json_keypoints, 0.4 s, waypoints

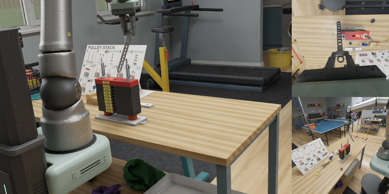R 495 109 1160, 9 0 -100, -9 100 0, 32. Base. Camera -554 -801 1294, 74 61 -28, 61 -79 -9
{"arm": {"points": [483.7, 108.9, 1279.8, 497.2, 83.7, 1160.5, 492.5, 135.1, 1160.2]}, "base": [0.0, 0.0, 0.000]}

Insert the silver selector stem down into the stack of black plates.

{"arm": {"points": [406.4, 174.2, 1268.5, 472.1, 164.9, 1168.0, 471.3, 185.6, 1167.7]}}
